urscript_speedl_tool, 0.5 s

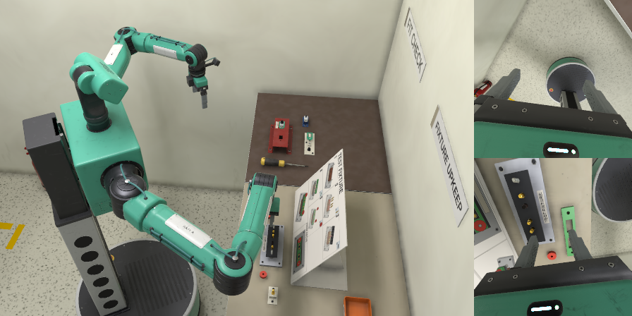R 70 1350 1002, -1 100 0, -99 -1 12, 53. L -178 1209 1554, 0 100 0, 39 0 -92, 110. Base. Camera 1437, -1 71 70, 100 2 0

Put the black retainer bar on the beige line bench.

speedl(in_tool([0.068, -0.071, 0.001, 0.00, 0.00, 0.00]), a=5) # right
rq_move(131) # right
speedl(in_tool([0.000, 0.001, 0.000, 0.00, 0.00, 0.00]), a=5) # left
rq_move(0) # left
set_base([0.000, 0.000, 0.000])
